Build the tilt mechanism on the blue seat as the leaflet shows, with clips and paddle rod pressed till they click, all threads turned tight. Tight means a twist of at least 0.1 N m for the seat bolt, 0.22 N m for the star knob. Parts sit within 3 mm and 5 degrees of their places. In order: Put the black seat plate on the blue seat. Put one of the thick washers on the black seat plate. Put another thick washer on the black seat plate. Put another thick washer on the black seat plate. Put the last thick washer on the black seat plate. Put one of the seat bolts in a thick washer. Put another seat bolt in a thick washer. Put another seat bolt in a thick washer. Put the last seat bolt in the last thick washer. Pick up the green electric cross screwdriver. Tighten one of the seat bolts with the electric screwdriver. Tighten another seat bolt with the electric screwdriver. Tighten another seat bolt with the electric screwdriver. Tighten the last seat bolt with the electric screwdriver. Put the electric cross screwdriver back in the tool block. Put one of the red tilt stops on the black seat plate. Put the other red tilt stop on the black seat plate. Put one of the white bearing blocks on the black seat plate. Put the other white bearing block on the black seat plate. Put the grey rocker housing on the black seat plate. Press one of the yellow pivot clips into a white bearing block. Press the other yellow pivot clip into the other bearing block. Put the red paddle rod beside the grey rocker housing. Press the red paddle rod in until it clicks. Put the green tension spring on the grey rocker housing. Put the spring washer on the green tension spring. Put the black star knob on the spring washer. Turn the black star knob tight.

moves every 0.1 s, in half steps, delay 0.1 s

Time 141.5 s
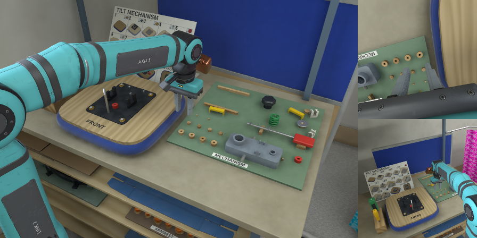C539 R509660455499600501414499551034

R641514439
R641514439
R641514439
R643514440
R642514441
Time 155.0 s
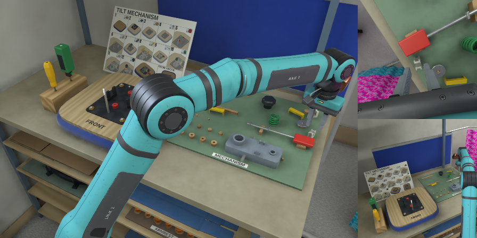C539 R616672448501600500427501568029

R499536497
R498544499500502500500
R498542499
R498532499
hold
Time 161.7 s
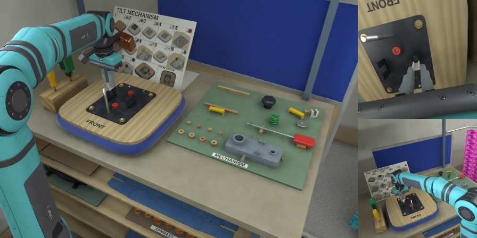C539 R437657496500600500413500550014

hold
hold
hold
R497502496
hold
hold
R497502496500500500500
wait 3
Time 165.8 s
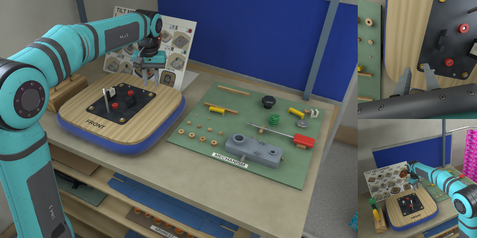C539 R483656492499600500400499501028

R649510482501450498500
R649510482499452497500
R649510482499452497500
R649512482498452499500
R650510480500450500500
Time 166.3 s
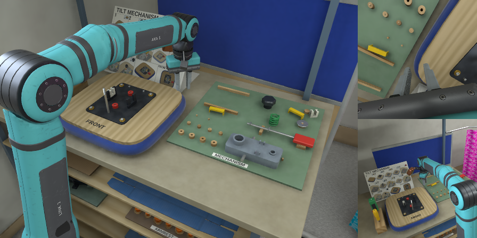C539 R512659489500600500405500469028

R650510480500450500500
R649510482501450498500
R649510482501452498500
R651510483501452498500
R651510483499452497500
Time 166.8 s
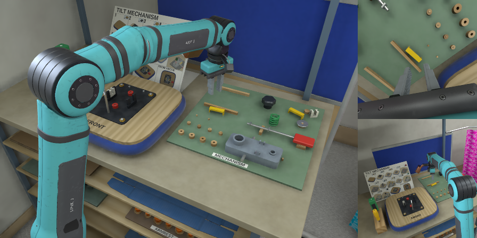C539 R538661486499600500419500442028

R651510483499450497500
R649510482499450497500
R649510482500452500500
R649510482500452500500
R649510482500452500500
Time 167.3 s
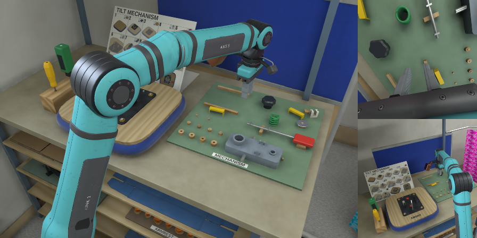C539 R570663484500600500444500417028

R649510482499450497500
R650510480499452497500
R649510482499452497500
R649512482500452500500
R648512484500452500500
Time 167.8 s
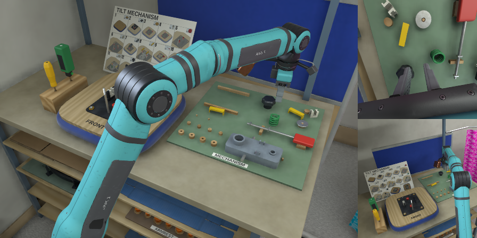C539 R599666481500600500474500403028

R644516483501452498500
R628520484501458498500
R604522486499466497500
R572522489499476497500
R545518493
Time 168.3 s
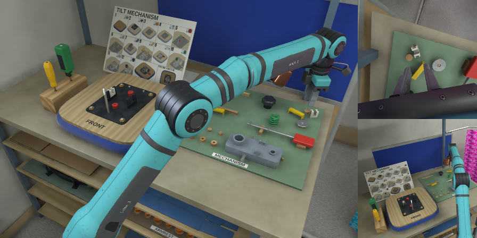C539 R625670478500600500503500400028

R521512495500492500500
hold
hold
hold
hold
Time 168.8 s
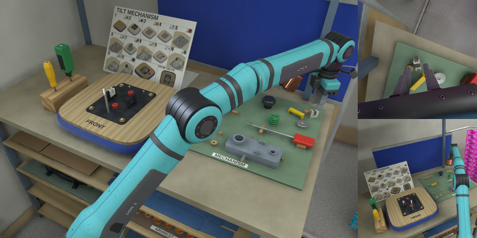C539 R629672478500600500508500400028

hold
R497508496
R497520496500498500500
R497534496
R496542498
R496538498
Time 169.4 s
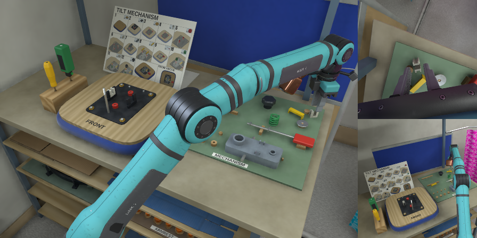C539 R629676478500600500509500400028

R496530498
hold
R499506497
hold
hold
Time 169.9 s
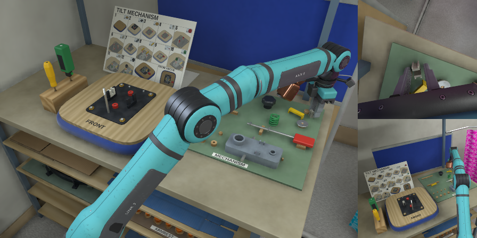C539 R628681478500600500509500400028

R499498497501500498481
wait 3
R498496499
R498496499500500500494
hold
hold
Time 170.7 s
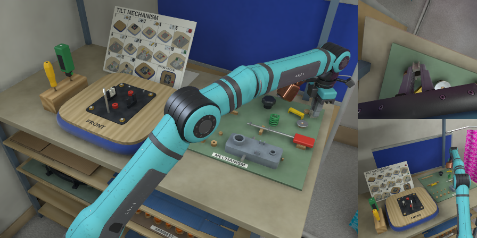C539 R628681478500600500509500400014

hold
hold
R496494498
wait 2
R499486497500500500504
R496476498
R485458498500504500500
R469444499500510500500
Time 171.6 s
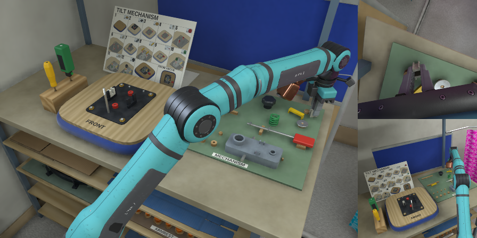C539 R628680478500600500509500400014

R443436500500520500500
R418438500500530500500
R392448502500540500500
R373458503500546500500
R364466503502550501500
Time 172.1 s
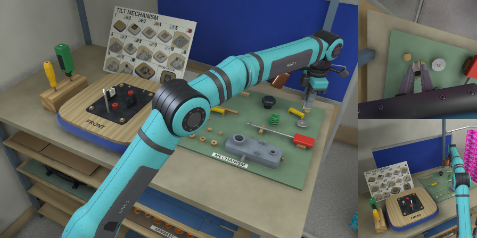C539 R615669478500600499492500400014

R359470502502550501500
R358474504502550501500
R357478503502552501500
R357480503500552500500
R358482501500552500500
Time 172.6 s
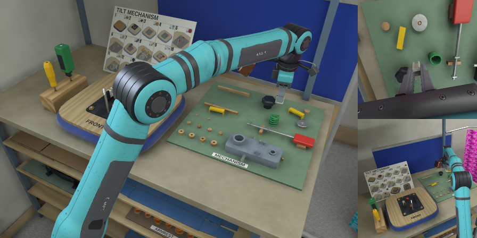C539 R591665479501600500462500407014

R358482504500550500500
R359484502502550501500
R358484504502550501500
R358482501502552501500
R357482503501552503500
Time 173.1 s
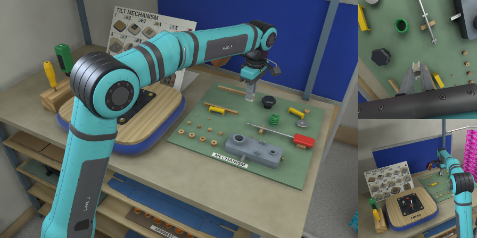C539 R561662480501600500430501428014

R357482503501552503500
R359484502502552501500
R359484502500552500500
R359482502500552500500
R358482504500552500500
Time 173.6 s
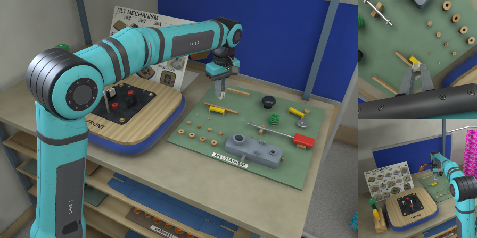C539 R534659481501600500410500457014

R358482504502550501500
R357484503502550501500
R359484502502550501500
R359484502502552501500
R359484502502552501500
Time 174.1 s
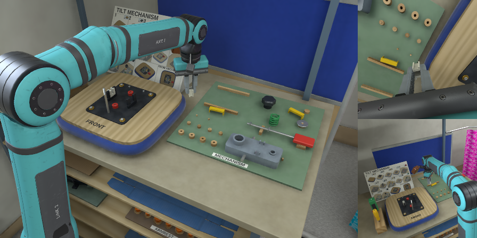C539 R507656482501600500401501489014

R359482502502552501500
R357484503499552502500
R358482501499552502500
R359486502499552502500
R364488503502550501500
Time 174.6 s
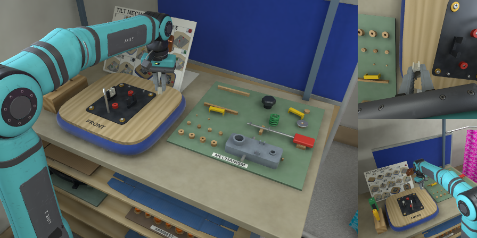C539 R480654483501600500403501524014

R380496502502544501500
R401502502502536501500
R431510501500526500500
R457512499
R476508498500508500500
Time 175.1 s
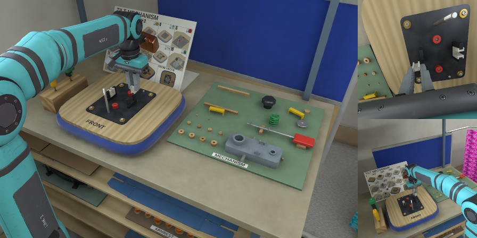C539 R460654483501600500413501549014

hold
hold
hold
hold
R498504499
R498508499500498500500
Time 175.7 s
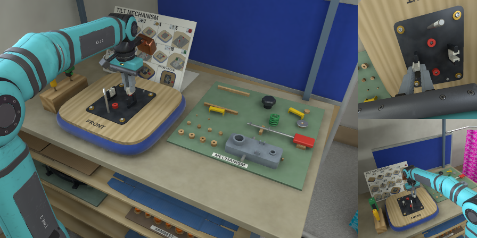C539 R458655483500600500414500551014

R498514499
R499514497
R499514497
R499512497
hold
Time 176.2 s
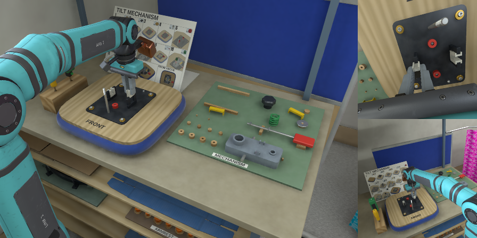C539 R458658483500600500413500550014

hold
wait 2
R498506499
R498514499
R498526499
R499532497
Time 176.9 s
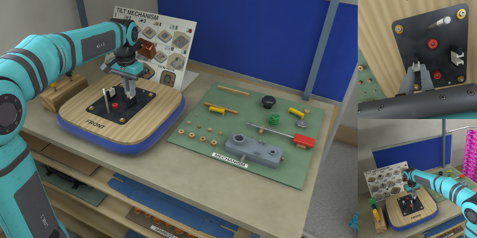C539 R458660483501600500413501550014

R499530497
R499524497
hold
hold
hold
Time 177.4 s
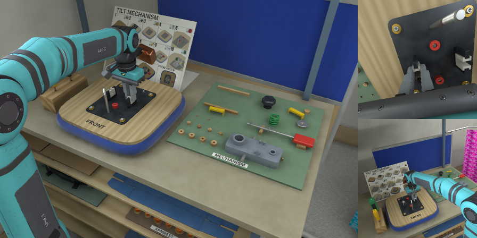C539 R458665483500600500413500550014

hold
hold
R498500499500500500510
R498500499500500500508
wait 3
R499498497
R499492497
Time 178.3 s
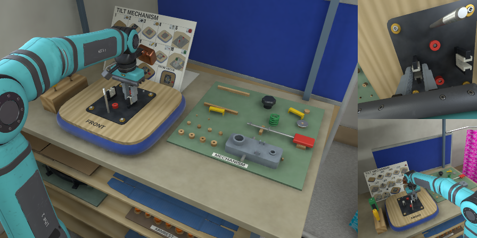C539 R458666483500600500413500550022

R499484497
R502468496
R508450493500496500500
R522440485500490500500
R541440475500482500500
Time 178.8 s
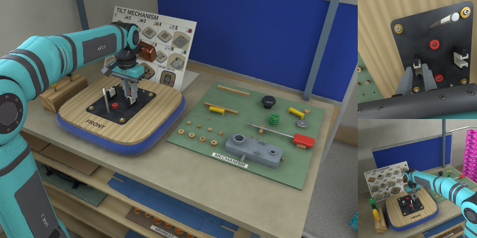C539 R459660483500600500412500548022

R567454462500472500500
R591474452500462500500
R608492441500454500540
R617506437500450500540
R621510434500450500540
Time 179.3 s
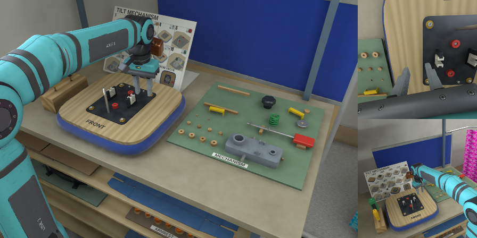C539 R476655474500600500403500526056

R622510432501450498529
R622510432501448498500
R622510432501448498500
R622512432498448499500
R624512433498448499500
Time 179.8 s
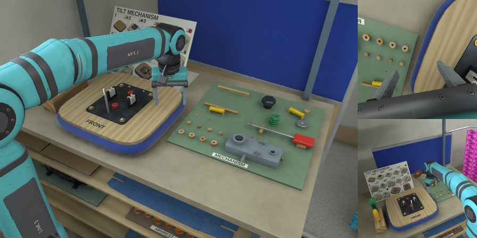C539 R499657462500600500400500491085

R624512433498448499500
R624510433501448498500
R622512432501448498500
R622512432501448498500
R622512432499450497500
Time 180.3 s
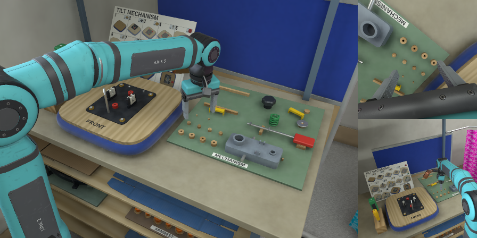C539 R523660450500600501409500458085

R622510432498450499500
R624512433498448499500
R622510432498448499500
R622512432498448499500
R619514433499450497500
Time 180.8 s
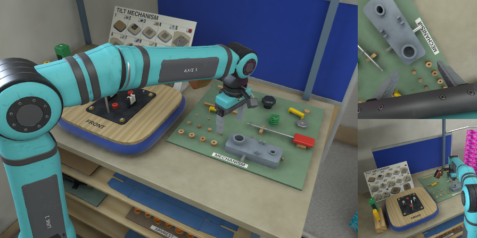C539 R547663437500600500429500429085

R612518438499454497500
R596522446501460498500
R573522458500470500500
R548522472500480500500
R527516485498488499500
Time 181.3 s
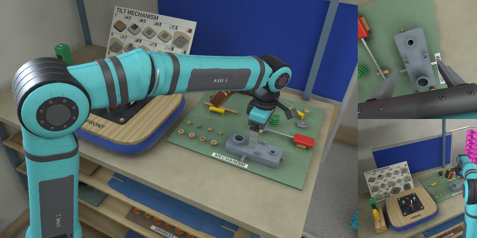C539 R564667429500600501448500414085

hold
R505504496
hold
R499498497
hold
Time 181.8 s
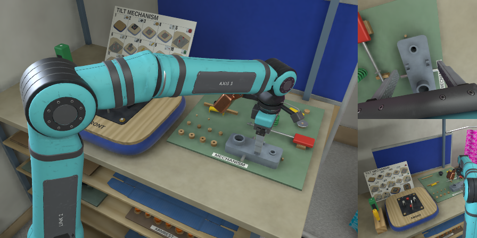C539 R567669427500600500452500413085

hold
R498506499
R498518499
R498534499
R499544497
R499548497
R497544496
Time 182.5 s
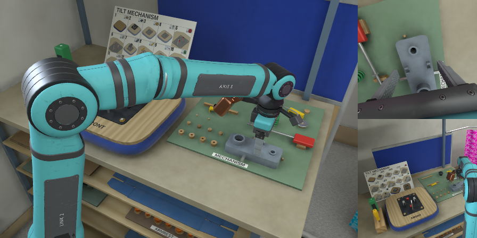C539 R567674428500600500452500413085

R499534497
R496524498
hold
hold
hold
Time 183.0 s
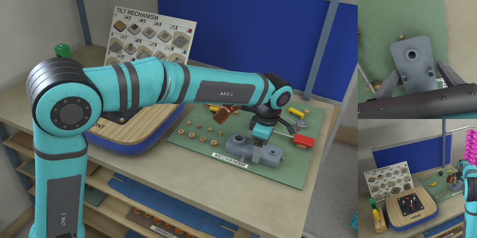C539 R567680427500600500452500413085

R499498497500500500480
hold
hold
hold
hold
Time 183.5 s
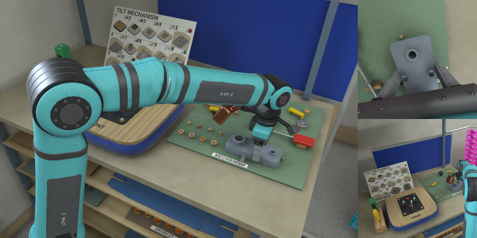C539 R567680427500600500452500412072

R499498497500500500492
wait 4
R501498498
hold
hold
R498492499500500500504
R492482502500502500500
R475466509500510500500
R454450518502516501500
R426440530503526499500
R403434540502534501500
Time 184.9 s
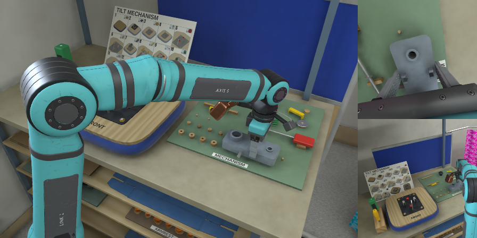C539 R563676429500600499447500415072

R384436548502542501500
R375438552502546501500
R370442554502548501500
R368444557502548501500
R366444556502548501500
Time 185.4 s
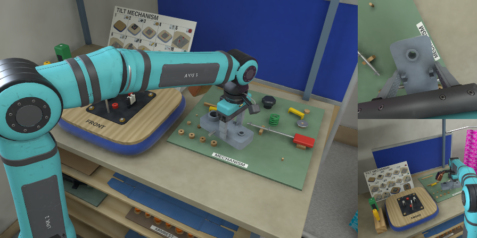C539 R539664440501600500423500436072

R366446556502548501500
R366444556502548501500
R366444556502548501500
R366444556502548501500
R367446555502548501500
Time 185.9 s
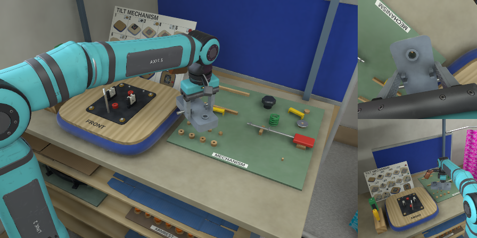C539 R513655451501600499407501464072

R367444555502548501500
R366444556502548501500
R366444556502548501500
R366444556502548501500
R368446557502548501500
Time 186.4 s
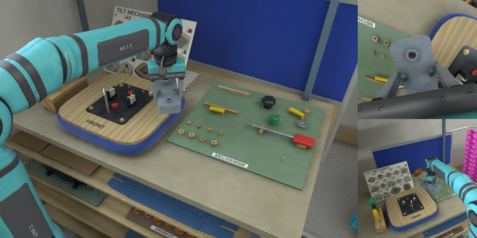C539 R488645462501600499400501495072

R368446557502548501500
R366450556502548501500
R365454558502550501500
R363466557502550501500
R366478556502548501500
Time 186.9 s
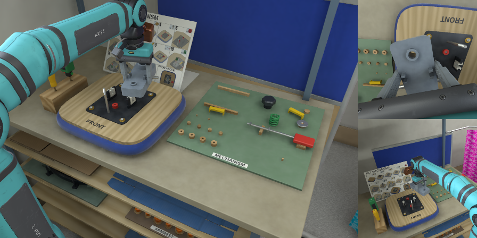C539 R465637471501600499403501525072

R380492552502542501500
R398500544502536501500
R426508530502526501500
R454510518502518501500
R475506509
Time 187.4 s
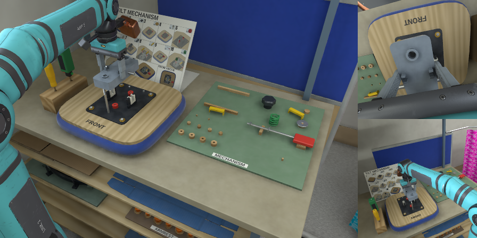C539 R444638480500600499413500549072

hold
hold
R498496499
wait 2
R499500497
R499506497
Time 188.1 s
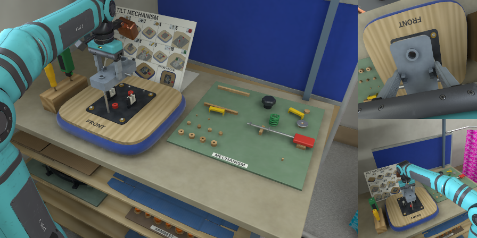C539 R443639481500600500414500551072

R499516497
R501526498
R501544498
R501558498
R499570497
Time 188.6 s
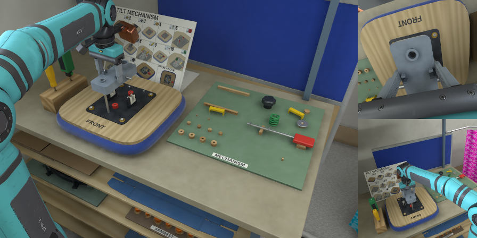C539 R443644481500600500414500551072

R499574497
R499570497
R499564497
R498554499
R498544499
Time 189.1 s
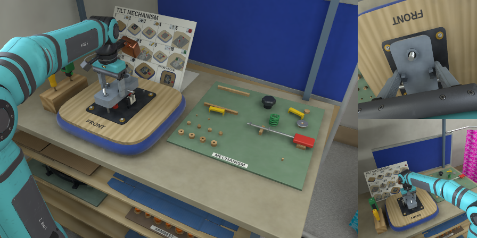C539 R443659481500600499414500551072

R498532499
R500524500501500498500
hold
hold
hold
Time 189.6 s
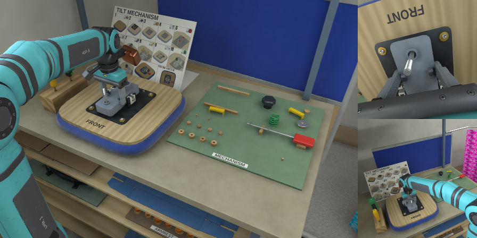C539 R443665481500600500414500551072

R503502499501500498510
R503502499503500499508
hold
R499498497
R499494497500500500500
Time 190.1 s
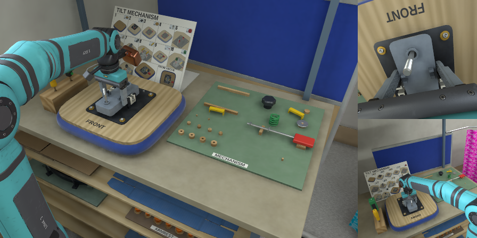C539 R443665481500600500414500551080

R498488499
R498476499
R501454498
R506432497500504500500
R526420498500512500500
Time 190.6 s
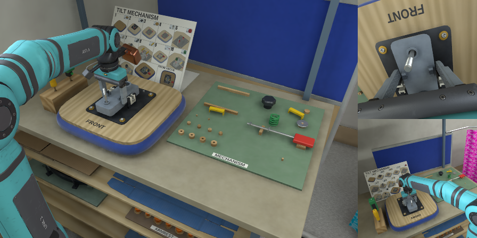C539 R443662481500600500414500551080

R548422499500522500500
R583442502500536500500
R613468503500548500460
R634492501500558500460
R648508502500564500463
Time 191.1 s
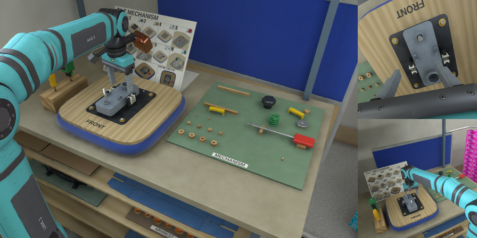C539 R456650482500600500426500567054

R652520502501566498500
R654528503499568497500
R652534502499568497500
R650540501499566497500
R649544502501566498500
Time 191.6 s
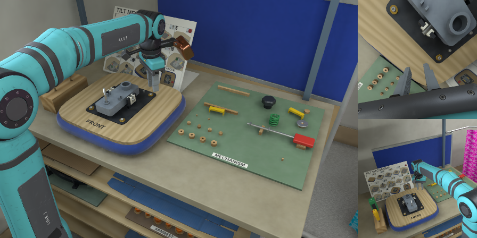C539 R485655483499600500462500592028

R649544502501566498500
R651546503498566499500
R651546503498566499500
R649546502499564497500
R645548502499564497500
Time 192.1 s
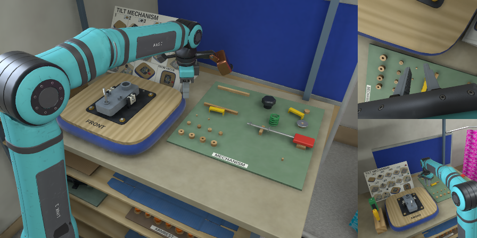C539 R514663484499600500505500600028

R628548500501556498500
R609546501501548498500
R575540500501534498500
R548528499499522497500
R523518499
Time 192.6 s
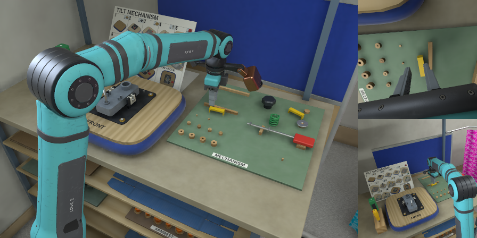C539 R536672485500600500537500593028

hold
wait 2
R499498497
hold
R499498497
R498506499
